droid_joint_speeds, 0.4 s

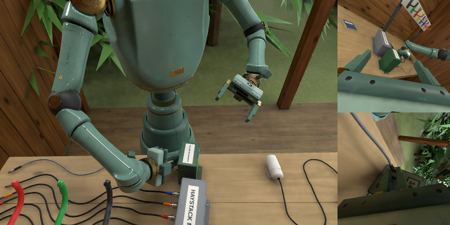R joints 34 37 -55 69 137 -86 -9, 386 -152 49, -25 81 -53, -47 38 80, 14. L joints 9 44 -41 112 124 -22 125, 394 74 194, 45 -89 -12, -79 -45 41, 110. Torso joints 420. Base. Camera 792 -361 694, -66 32 -68, 48 88 -5

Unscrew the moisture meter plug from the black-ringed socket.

[-0.16, 0.38, -0.15, 1.30, -2.03, 0.94, 0.71, 1.00, 0.02, 0.01, -0.01, 0.01, -0.01, 0.01, 0.02, 0.00, -0.003, 0.000, 0.000, 0.000]
